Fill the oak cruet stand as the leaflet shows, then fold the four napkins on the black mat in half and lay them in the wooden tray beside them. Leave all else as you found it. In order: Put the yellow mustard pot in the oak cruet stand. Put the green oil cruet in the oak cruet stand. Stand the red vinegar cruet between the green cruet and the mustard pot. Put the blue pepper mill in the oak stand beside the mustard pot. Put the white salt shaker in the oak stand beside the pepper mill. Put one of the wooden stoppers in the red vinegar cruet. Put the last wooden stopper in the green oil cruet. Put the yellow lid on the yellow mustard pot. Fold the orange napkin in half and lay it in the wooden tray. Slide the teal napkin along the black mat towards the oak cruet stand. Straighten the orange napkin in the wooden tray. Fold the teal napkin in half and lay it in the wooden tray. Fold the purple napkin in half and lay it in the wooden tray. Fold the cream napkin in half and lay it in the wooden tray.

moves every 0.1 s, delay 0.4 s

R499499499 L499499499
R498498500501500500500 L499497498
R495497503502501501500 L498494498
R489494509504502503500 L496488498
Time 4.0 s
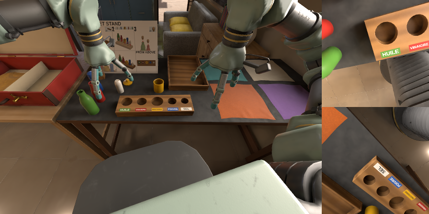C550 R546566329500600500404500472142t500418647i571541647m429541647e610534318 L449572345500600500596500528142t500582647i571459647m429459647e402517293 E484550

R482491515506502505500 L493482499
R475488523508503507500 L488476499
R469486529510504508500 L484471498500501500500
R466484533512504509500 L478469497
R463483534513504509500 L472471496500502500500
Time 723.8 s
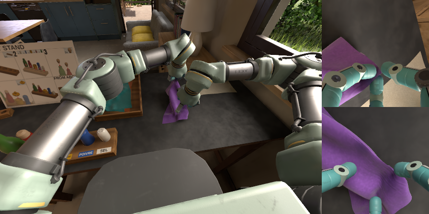C548 R525603350494594535540534415056t500464647i531518647m469518647e598543324 L517591389502585553479448583007t500517647i508497646m492497646e459544316 E490548

R487498493497499500500
R485502493497499501500
R483505492497499501500
R483505492497499501500
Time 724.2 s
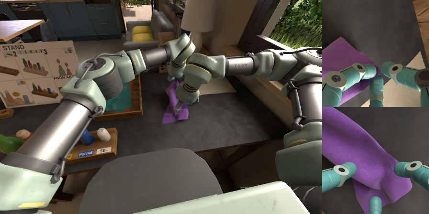C548 R522600348494595532540531414056t500464647i531518647m469518647e595540325 L517591389502585553479448583007t500517647i508497646m492497646e459544316 E490548

R483506492497498501500
R483506492497498501500
R483506492497498502500
R483505492497499502500
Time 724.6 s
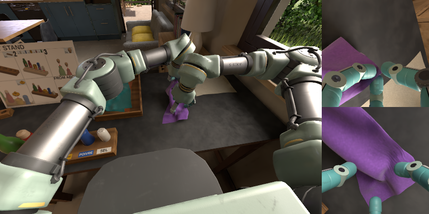C548 R518601346493596528541529413056t500464647i531518647m469518647e591541327 L517591389502585553479448583007t500517647i508497646m492497646e459544316 E490548

R484505492497499501500
R486504493497499501500
R489503495
R493502497
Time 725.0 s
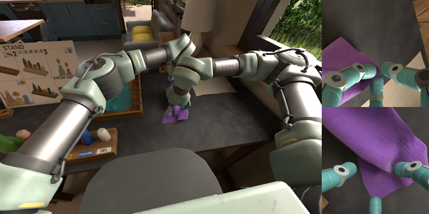C548 R512603344491596525542526413056t500464647i531518647m469518647e587544329 L517591389502585553479448583007t500517647i508497646m492497646e459544316 E490548

hold
R498499498
hold
hold
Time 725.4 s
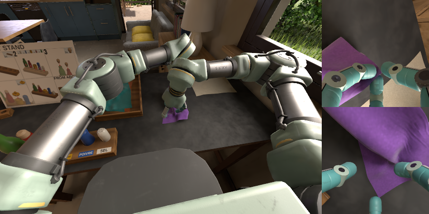C548 R509605342490597522542524413056t500464647i531518647m469518647e584545330 L517591389502585553479448583007t500517647i508497646m492497646e459544316 E490548

hold
R500500498500501500500t500498500i502501500m498501500
R500501498500502500500
R501504498500504500500
R501506498501506499500
R501508497501507499500
R501508497501508499500
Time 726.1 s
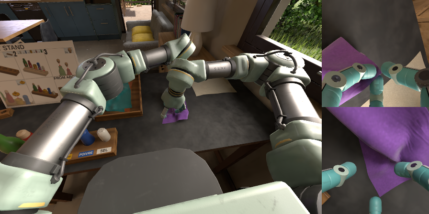C548 R508605342490597522542524412058t500463647i532518647m468519647e584545331 L517591389502585553479448583007t500517647i508497646m492497646e459544316 E490548

R501508497501508500500
R501508497502508500500
R501509497502508500500
R502509497502509499500
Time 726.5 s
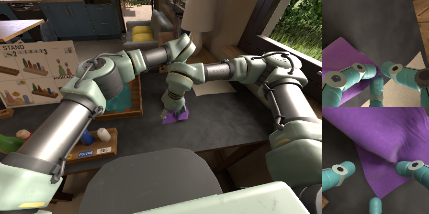C548 R509608341492597523536525410059t500462647i533519647m467519647e583547331 L517591389502585553479448583007t500517647i508497646m492497646e459544316 E490548

R502509497501508499500e496505502
R501508497501508500500e496504502
R500506497501506500500
R500504497501505500500
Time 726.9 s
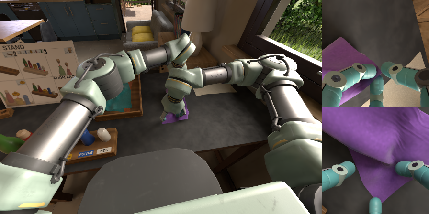C548 R510611341495596526527526407060t500462647i533519647m467519647e582549331 L517591389502585553479448583007t500517647i508497646m492497646e459544316 E490548

hold
hold
Ri500501500
Rm498502501
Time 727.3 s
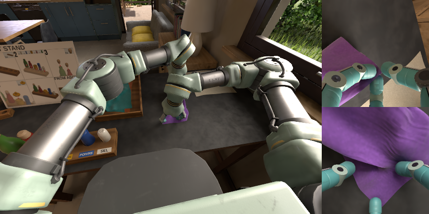C548 R510614340496596527520527406059t500462647i533518647m468518646e581550332 L517592389502585553479448583007t500517647i508497646m492497646e459544316 E490548

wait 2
R502503499t500509500i492497500m506497501
R503503499t500513500i489495500m509495501
R504503498t500513500i489494500m510495501
R505503499501500498500t500513500i489494500m511495500
R506504499t500506500i496497500m513495500
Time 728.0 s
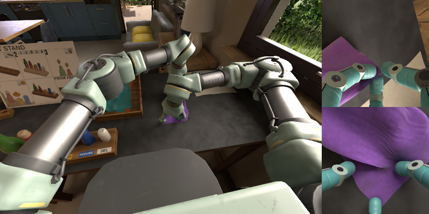C548 R510614340496596527519527406057t500464647i532518647m468518646e581550332 L517592390502585553479448583007t500517647i508497646m492497646e460544316 E490548

R507503499t500505500i495497500m512496500
R506503498500499498500t500504498i495497498m506500498
R506503498t500515493i482490491m517494492
R506503497500499498500t500523488i473484483m527489484 L499498499
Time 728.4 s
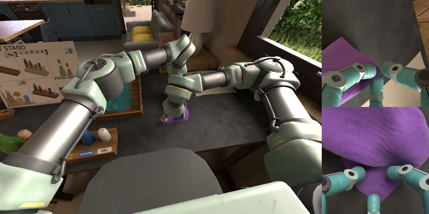C548 R511614340496596527519528406031t500480647i519511647m474511647e582550332 L518592390502585553479448583007t500517647i508497646m492497646e460544316 E490548

R505501497i477486484
R504499497t500510495i488493492m514493492
R503499497501500498500t500504499i493497497m509497496
R503499497t500501501i497499500m505499499
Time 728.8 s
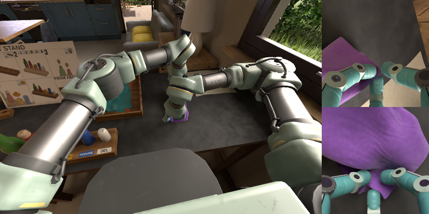C548 R513615339498596527520527406002t500492642i506503640m488505642e583551331 L518592390502585553479448583007t500517647i508497646m492497646e460544316 E490548

R502499498500500499500t500499501i500500501m502501500
Rt500498502i501501502m500502501
Rt500498502i502501502m498502502
Rt500498502i503502502m497503502
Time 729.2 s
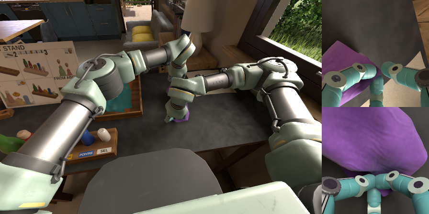C548 R514615339499596528521528406001t500493642i506503641m488505642e584550331 L517592389502585553479448583007t500517647i508497646m492497646e459544316 E490548

hold
Ri502502502m497502502
Rt500499501i502501501m496503502
Ri502501501
Rt500499501i502501501m496503502
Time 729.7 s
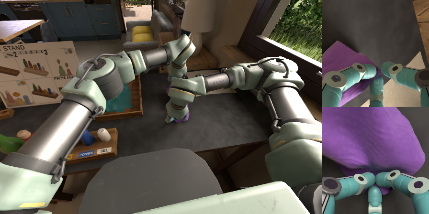C548 R515615339499596528521527406007t500490645i509505644m488507644e584550331 L517592389502585553479448583007t500517647i508497646m492497646e459544316 E490548

Ri494497499m509496500
Ri492496499
Ri491495499m509496500
Ri494497499m509496500
Ri496499498m509497500
Rm511497498
Rm515496494
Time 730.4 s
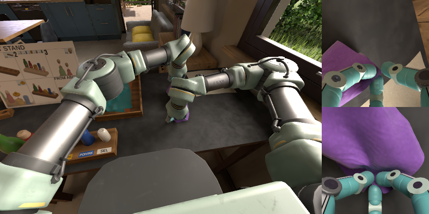C548 R515615338499596527521527406004t500489646i508503646m490505645e584550331 L517592389502585553479448583007t500517647i508497646m492497646e459544316 E490548

Rm516495490
Rm514496491
Rm512498492
Rm510498493
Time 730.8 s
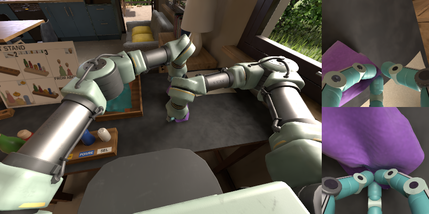C548 R515614339499596527521527406003t500489646i510502647m494503647e584550331 L517592390502585553479448583007t500517647i508497646m492497646e460544316 E490548

Rm510499493
Rm506498495
Rm503498498
Rm502498499
R500499499
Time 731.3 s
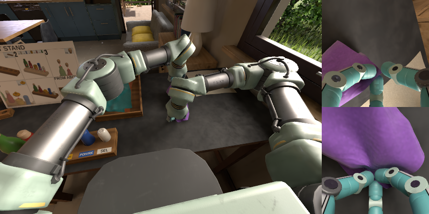C548 R515615339499596528521527406003t500489646i510501646m494503645e584550331 L517592390502585553479448583007t500517647i508497646m492497646e460544316 E490548

R499498499
R499495499501500501500
R499492498m503499499
R499489498
R499487497501500501500
R498486497501499502500
R498486498502499502500
R498487498
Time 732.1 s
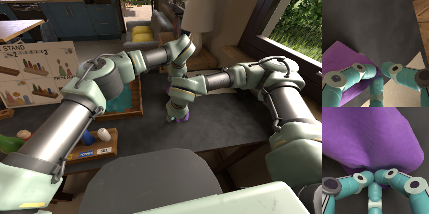C548 R515614338498596528521528406003t500489646i509502646m493503646e585549331 L517592390502585553479448583007t500517647i508497646m492497646e460544316 E490548

R499488498501500501500
R499490498
R499492498501500501500
hold
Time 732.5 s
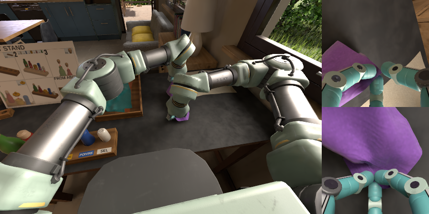C548 R514610338496595529521530407003t500489646i509502646m493503646e585547330 L517592389502585553479448583007t500517647i508497646m492497646e459544316 E490548

hold
hold
hold
hold
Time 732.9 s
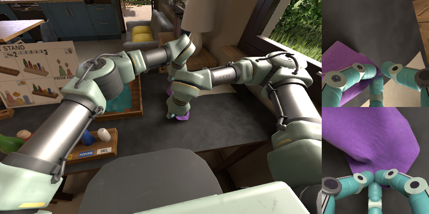C548 R514607338495595530521531407003t500489646i509502646m493503646e586546330 L517592389502585553479448583007t500517647i508497646m492497646e459544316 E490548

hold
hold
hold
hold
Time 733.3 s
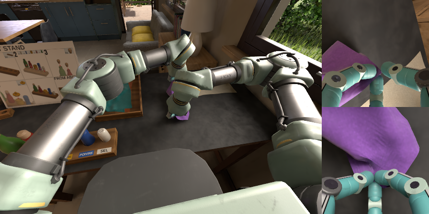C548 R514607338495595531520531407003t500489646i508502646m493503646e586546330 L517592389502585553479448583007t500517647i508497646m492497646e459544316 E490548

hold
hold
hold
hold
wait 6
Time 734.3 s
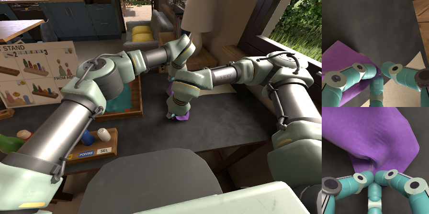C548 R514607338495595531520531407002t500489646i508502646m492503646e586546330 L517592389502585553479448583007t500517647i508497646m492497646e459544316 E490548

hold
hold
hold
hold
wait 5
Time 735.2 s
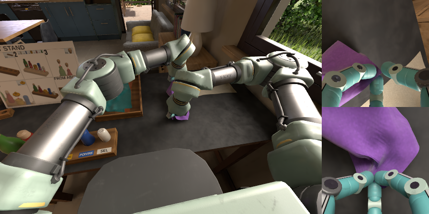C548 R514607338495595531520531407002t500489646i508502646m492503646e586546330 L517592389502585553479448583007t500517647i508497646m492497646e459544316 E490548

hold
hold
hold
hold
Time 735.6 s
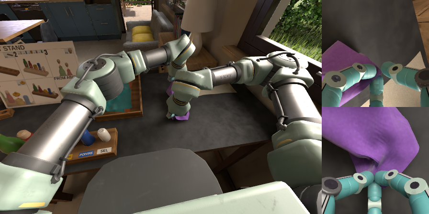C548 R514607338495595531520531407002t500489646i508503646m492503646e586546330 L517592389502585553479448583007t500517647i508497646m492497646e459544316 E490548

hold
hold
hold
hold
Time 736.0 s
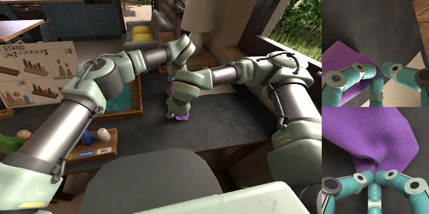C548 R514607338495595531520531407002t500489646i508502646m492503646e586546330 L517592389502585553479448583007t500517647i508497646m492497646e459544316 E490548

hold
hold
hold
hold
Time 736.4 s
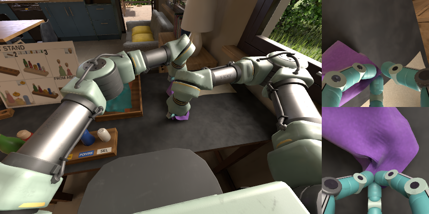C548 R514607338495595531520531407002t500489646i508502646m492503646e586546330 L517592389502585553479448583007t500517647i508497646m492497646e459544316 E490548

hold
hold
hold
hold
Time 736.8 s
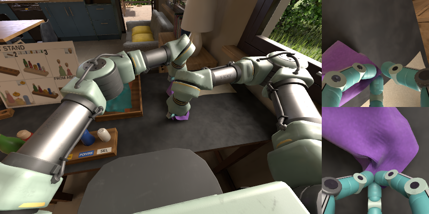C548 R514607338495595531520531407002t500489646i508503646m492503646e586546330 L517592389502585553479448583007t500517647i508497646m492497646e459544316 E490548

hold
hold
hold
hold
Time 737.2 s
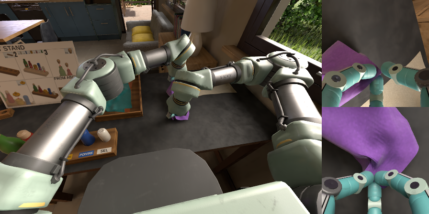C548 R514607338495595531520531407002t500489646i508502646m492503646e586546330 L517592389502585553479448583007t500517647i508497646m492497646e459544316 E490548

hold
hold
hold
hold
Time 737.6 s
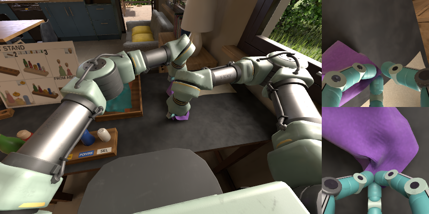C548 R514607338495595531520531407002t500489646i508502646m492503646e586546330 L517592389502585553479448583007t500517647i508497646m492497646e459544316 E490548

hold
hold
hold
hold
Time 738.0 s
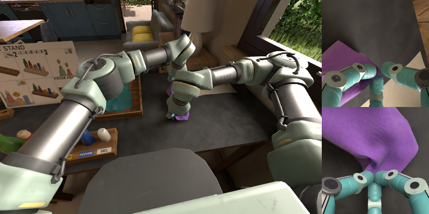C548 R514607338495595531520531407002t500489646i508502646m492503646e586546330 L517592389502585553479448583007t500517647i508497646m492497646e459544316 E490548

hold
hold
hold
hold
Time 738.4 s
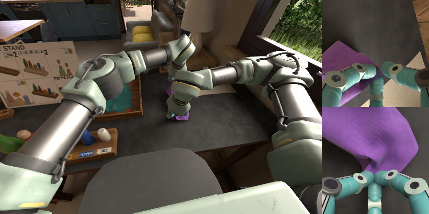C548 R514607338495595531520531407002t500489646i508502646m492503646e586546330 L517592389502585553479448583007t500517647i508497646m492497646e459544316 E490548

hold
hold
hold
hold
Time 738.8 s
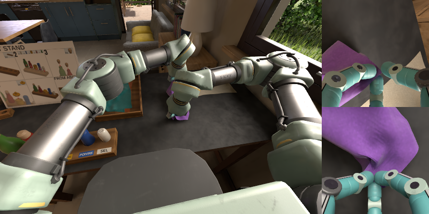C548 R514607338495595531520531407002t500489646i508502646m492503646e586546330 L517592389502585553479448583007t500517647i508497646m492497646e459544316 E490548

hold
hold
hold
hold
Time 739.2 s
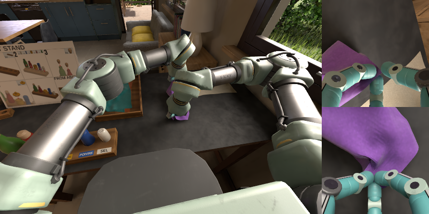C548 R514607338495595531520531407002t500489646i508502646m492503646e586546330 L517592389502585553479448583007t500517647i508497646m492497646e459544316 E490548

hold
hold
R499497499
R500495499 L500498499
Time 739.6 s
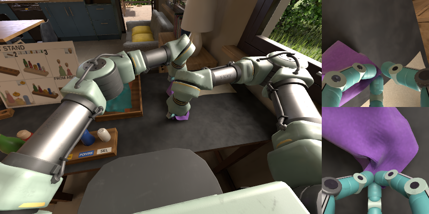C548 R514607338495595531520531407002t500489646i508502646m492503646e586546330 L517592389502585553479448583007t500517647i508497646m492497646e459544316 E490548

R502492498 L500496499
R504489498 L501495498
R507485498499500501500 L501494498500500499500
R508482498 L501493499
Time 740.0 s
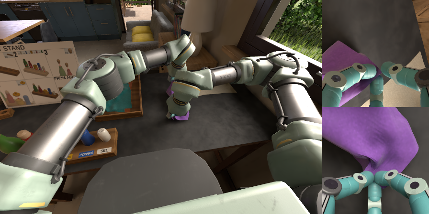C548 R514606338495595531520531407002t500489646i508502646m492503646e586545330 L517592389502585553479448583007t500517647i508497646m492497646e459544316 E490548

R509480497 L502492499
R510479497 L502492499
R510479497500500501500 L502492499
R510479497 L502492499
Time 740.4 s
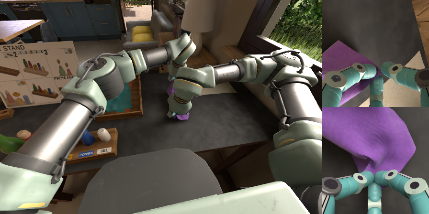C548 R516603337494595530520531407002t500489646i508502646m492503646e589543328 L518591389502585553478449583007t500517647i508497646m492497646e460544316 E490548

R510478498499500501500 L502491499
R510478498 L503491499500500499500
R510478498 L502492499
R510478497 L502492498
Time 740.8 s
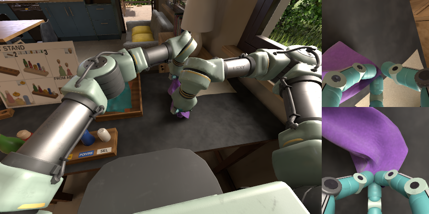C548 R519597337493595530520530407002t500489646i508502646m492503646e593540326 L519589390503585553478449583007t500517647i508497646m492497646e461542315 E490548

R510479497499501501500 L502492498
R510479497 L502492498
R510478498 L502492499
R510478498 L502492498500500499500
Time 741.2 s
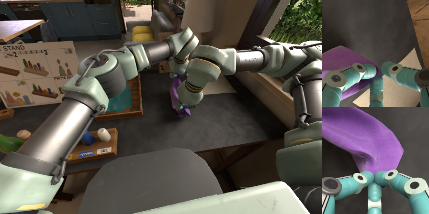C548 R523590337493595529520530407002t500489646i508502646m492503646e597536323 L520587390503585553478449583007t500517647i508497646m492497646e462541315 E490548

R510478498500500501500 L502491498
R510478498 L503492497
R510478498500500501500 L503492497
R510478499500499501500 L503493496
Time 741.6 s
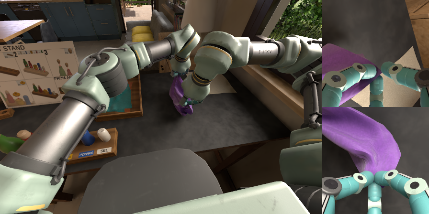C548 R526584336492596528519529406002t500489646i508502646m492503646e601533320 L521585390503585553478449583007t500517647i508497646m492497646e464540315 E490548

R510478499500500501500 L502492497
R510478499500500501500 L502492497500500499500
R510478498500500501500 L502492497
R510478498 L502492497
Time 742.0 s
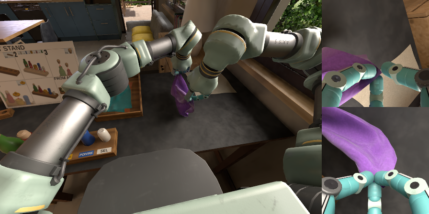C548 R530577336491596528519529406002t500489646i508502646m492503646e604530317 L522582390504585553477449583007t500517647i508497646m492497646e465539314 E490548

R510478498500500501500 L502492497
R510478499 L502492497
R510479499499500501500 L502493496499500499500
R510479499 L502493496
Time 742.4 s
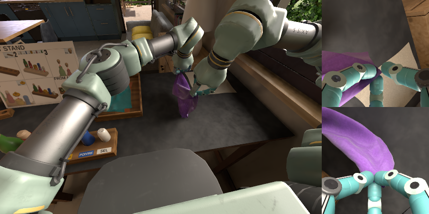C548 R533570336489595528518529406002t500489646i508502646m492503646e608527314 L523580389505585553477449583007t500517647i508497646m492497646e465537314 E490548

R508481498500500501500 L501493497
R507484498500500501500 L501494497
R505488498 L501495498
R503491499
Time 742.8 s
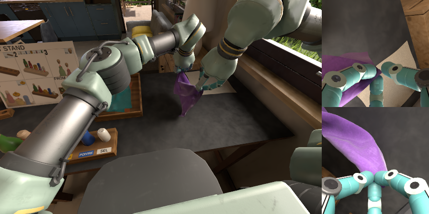C548 R537564336488595527518529406002t500489646i508502646m492503646e610525310 L524578389505585552477450583007t500517647i508497646m492497646e467536313 E490548

L500497498
hold
hold
hold
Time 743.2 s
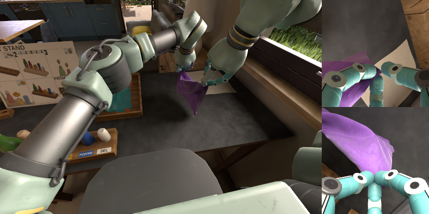C548 R539559336487595527518529406002t500489646i508502646m492503646e612524308 L525577388505585552477451584007t500517647i508497646m492497646e467535313 E490548

hold
hold
hold
hold
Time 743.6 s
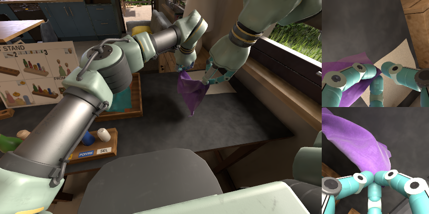C548 R539559336487595527518529406002t500489646i508502646m492503646e612523308 L525577388505585552477451584007t500517647i508497646m492497646e467535313 E490548

hold
hold
hold
hold
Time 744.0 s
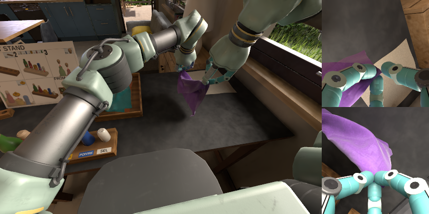C548 R539559336487595527518529406002t500489646i508502646m492503646e612523308 L525577388505585552477450584007t500517647i508497646m492497646e467535313 E490548

hold
hold
hold
hold
